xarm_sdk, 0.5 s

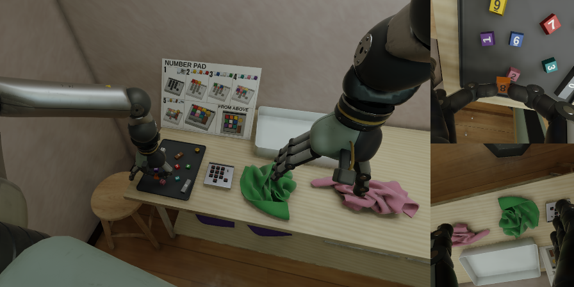R 396 -75 1130, 0 0 -100, 0 100 0, 126, tips 0 -75 145, 23 74 147, 0 74 147, -23 74 147. L 431 369 846, -1 5 -100, 23 -97 -6, 10, tips 0 15 129, 23 -86 141, 0 -12 130, -23 -83 143. Base. Camera 129 30 1456, 63 24 -74, 35 -93 0
right.set_servo_cartesian([396.1, -75.2, 1129.7, -179.9, -0.1, -180.0])
right.set_gripper_position(850)
right.move_thumb(0.0, -75.3, 145.1)
right.move_index(23.0, 73.6, 146.7)
right.move_middle(0.0, 73.6, 146.7)
right.move_ring(-23.0, 73.6, 146.7)
left.set_servo_cartesian([431.2, 368.7, 845.9, -176.8, 0.1, 13.4])
left.set_gripper_position(67)
left.move_thumb(0.0, 15.3, 128.8)
left.move_index(23.0, -86.0, 141.3)
left.move_middle(0.0, -12.3, 129.8)
left.move_ring(-23.0, -83.1, 142.7)
base.move(0.0, 0.0, 0.0)

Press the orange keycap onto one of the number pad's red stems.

right.set_servo_cartesian([395.9, -75.0, 1129.8, -179.9, -0.1, -180.0])
left.set_servo_cartesian([464.4, 320.8, 862.5, -176.8, 0.2, 58.2])
left.set_gripper_position(0)
left.move_thumb(0.0, 11.3, 126.8)
left.move_index(23.0, -82.6, 143.0)
left.move_middle(0.0, -8.4, 127.7)
left.move_ring(-23.0, -82.1, 143.4)
base.move(0.1, 0.0, 0.0)
